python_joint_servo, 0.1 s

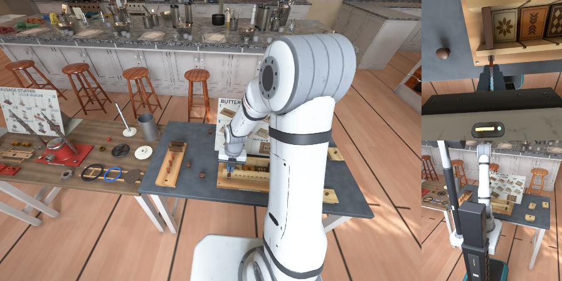R joints -15 23 129 0 28 17, 443 104 922, 0 0 -100, -3 -100 0, 5. Torso joints 531. Base. Camera 4 157 1563, 69 6 -72, 8 -100 0
arm.servo_j([-0.267, 0.400, 2.255, -0.004, 0.487, 0.301])
arm.gripper.move(0.005)
torso.move(0.531)
base.move(0.000, 0.000, 0.000)

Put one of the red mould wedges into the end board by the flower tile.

arm.servo_j([-0.267, 0.405, 2.251, -0.003, 0.486, 0.300])
arm.gripper.move(0.000)
